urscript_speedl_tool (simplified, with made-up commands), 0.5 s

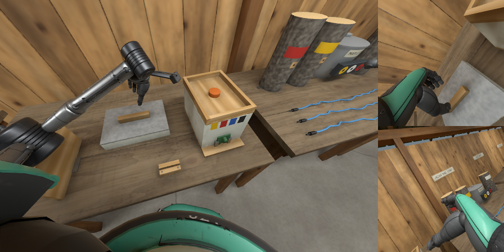R 386 96 275, -61 20 76, 69 -34 64, 96, tips 15 -12 123, 21 106 124, 4 106 125, -13 107 122, -28 104 102. L -198 319 408, -39 92 -3, 14 3 -99, 50, tips 15 -13 125, 21 -78 126, 4 -77 125, -12 -78 122, -28 -81 109. Base. Head 10 47. Camera 496, -1 78 62, 100 1 0

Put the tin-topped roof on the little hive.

right: speedl(in_tool([0.000, 0.000, 0.000, 0.00, 0.00, 0.00]), a=5)
right: rq_move(0)
right: set_thumb([0.000, 0.000, 0.000])
right: set_index([0.000, 0.000, 0.000])
right: set_middle([0.000, 0.000, 0.000])
right: set_ring([0.000, 0.000, 0.000])
right: set_little([0.000, 0.000, 0.000])
left: speedl(in_tool([-0.065, -0.010, 0.141, -0.12, 0.08, -0.21]), a=5)
left: rq_move(136)
left: set_thumb([0.000, -0.006, -0.001])
left: set_index([0.000, 0.002, -0.001])
left: set_middle([0.000, -0.001, -0.001])
left: set_ring([0.000, 0.000, 0.000])
left: set_little([0.000, 0.000, 0.000])
set_base([0.000, 0.000, 0.000])
set_head([0.00, 0.00])
